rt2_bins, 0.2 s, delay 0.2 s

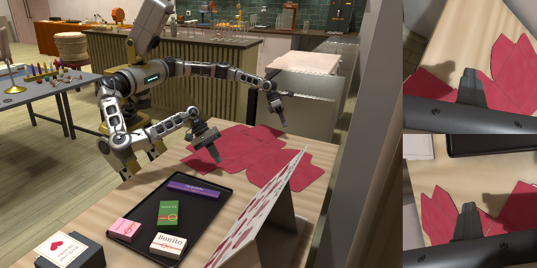R 553 -180 846, 64 -10 -77, -77 -20 -61, 0. L 700 262 854, 56 -32 -77, 12 -89 45, 0. Base. Camera 964 -1066 1445, -43 78 -45, 88 48 0

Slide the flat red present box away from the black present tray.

0 128 128 128 128 128 128 255 128 128 128 128 128 128 255 128 128 128
